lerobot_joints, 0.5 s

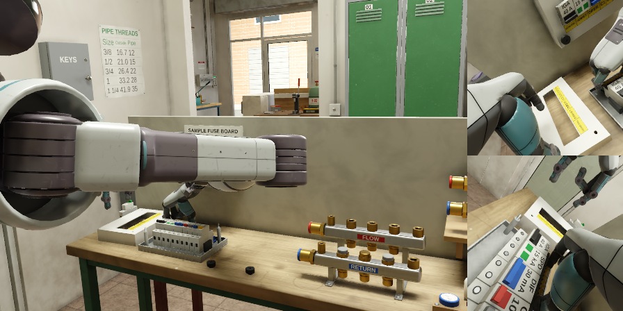R joints 99 31 -96 91 95 -42 -40, 726 48 919, 19 1 -98, 0 100 1, 39, tips 21 18 153, 21 98 154, 9 56 80. L joints 57 53 -36 124 40 -88 48, 649 251 1020, 1 0 -100, -100 -1 -1, 49, tips 21 -10 153, 21 -105 155, 9 -54 92. Torso joints 504. Base. Camera -388 -790 1421, 86 48 -19, 48 -88 -5
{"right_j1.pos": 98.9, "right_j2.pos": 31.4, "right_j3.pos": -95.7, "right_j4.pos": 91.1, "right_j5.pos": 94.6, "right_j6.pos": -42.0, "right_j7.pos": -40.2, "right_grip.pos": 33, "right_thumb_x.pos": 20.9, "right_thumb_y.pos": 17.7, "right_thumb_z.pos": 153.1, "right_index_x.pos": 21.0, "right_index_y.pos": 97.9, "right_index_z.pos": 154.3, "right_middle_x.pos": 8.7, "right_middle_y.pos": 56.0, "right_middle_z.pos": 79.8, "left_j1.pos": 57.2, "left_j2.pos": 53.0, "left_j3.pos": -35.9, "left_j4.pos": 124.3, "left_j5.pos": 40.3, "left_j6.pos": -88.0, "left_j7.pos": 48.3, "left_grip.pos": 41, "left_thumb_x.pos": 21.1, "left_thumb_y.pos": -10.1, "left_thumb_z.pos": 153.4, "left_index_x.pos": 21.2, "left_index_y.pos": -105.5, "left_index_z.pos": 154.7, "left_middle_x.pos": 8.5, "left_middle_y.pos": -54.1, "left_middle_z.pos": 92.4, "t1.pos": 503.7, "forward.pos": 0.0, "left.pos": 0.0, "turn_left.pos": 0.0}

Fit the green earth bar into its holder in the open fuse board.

{"right_j1.pos": 99.0, "right_j2.pos": 31.2, "right_j3.pos": -96.1, "right_j4.pos": 90.6, "right_j5.pos": 95.3, "right_j6.pos": -41.9, "right_j7.pos": -40.6, "right_grip.pos": 20, "right_thumb_x.pos": 21.7, "right_thumb_y.pos": 26.3, "right_thumb_z.pos": 153.0, "right_index_x.pos": 22.0, "right_index_y.pos": 90.7, "right_index_z.pos": 154.2, "right_middle_x.pos": 8.7, "right_middle_y.pos": 55.0, "right_middle_z.pos": 81.6, "left_j1.pos": 57.5, "left_j2.pos": 52.9, "left_j3.pos": -35.8, "left_j4.pos": 124.1, "left_j5.pos": 40.4, "left_j6.pos": -88.1, "left_j7.pos": 48.1, "left_grip.pos": 41, "left_thumb_x.pos": 20.9, "left_thumb_y.pos": -9.3, "left_thumb_z.pos": 153.4, "left_index_x.pos": 21.2, "left_index_y.pos": -105.7, "left_index_z.pos": 154.7, "left_middle_x.pos": 8.6, "left_middle_y.pos": -54.1, "left_middle_z.pos": 92.6, "t1.pos": 502.8, "forward.pos": 0.1, "left.pos": 0.1, "turn_left.pos": 0.0}
